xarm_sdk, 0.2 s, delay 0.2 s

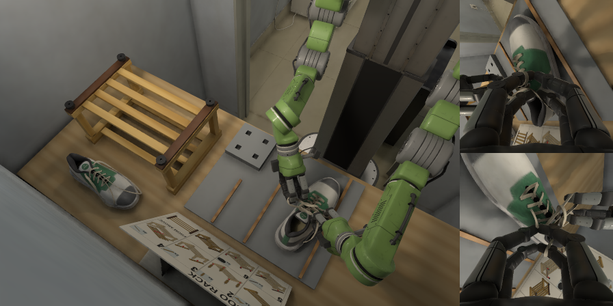R 496 -20 112, 39 48 -79, 50 61 62, 0, tips 18 -3 143, 18 8 143, -18 7 143, -18 -4 142. L 521 76 110, -39 -47 -79, 50 62 -61, 0, tips 18 2 144, 18 -9 144, -18 -8 146, -18 7 145. Base. Camera 878 60 1024, -38 -31 -87, -57 82 -4
right.set_servo_cartesian([496.4, -20.3, 111.6, 142.0, 0.1, 140.8])
right.set_gripper_position(0)
right.move_thumb(17.6, -2.7, 143.4)
right.move_index(18.4, 8.2, 143.4)
right.move_middle(-18.4, 7.1, 143.5)
right.move_ring(-18.4, -4.4, 142.0)
left.set_servo_cartesian([520.8, 76.0, 110.0, -142.6, -0.3, 140.7])
left.set_gripper_position(0)
left.move_thumb(18.2, 2.0, 143.5)
left.move_index(18.4, -9.4, 144.4)
left.move_middle(-18.4, -7.8, 146.1)
left.move_ring(-18.4, 7.4, 145.4)
base.move(0.0, 0.0, 0.0)

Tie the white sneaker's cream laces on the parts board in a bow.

right.set_servo_cartesian([496.2, -20.7, 111.4, 141.9, 0.0, 140.7])
right.move_thumb(18.6, -7.7, 146.4)
right.move_index(18.4, 7.2, 145.4)
right.move_middle(-18.4, -2.0, 138.8)
right.move_ring(-18.4, 2.3, 139.1)
left.set_servo_cartesian([520.5, 76.2, 110.1, -142.4, -0.2, 140.6])
left.move_thumb(18.2, -3.0, 141.0)
left.move_index(18.4, 2.2, 139.0)
left.move_middle(-18.4, -7.2, 146.0)
left.move_ring(-18.4, 7.6, 146.6)
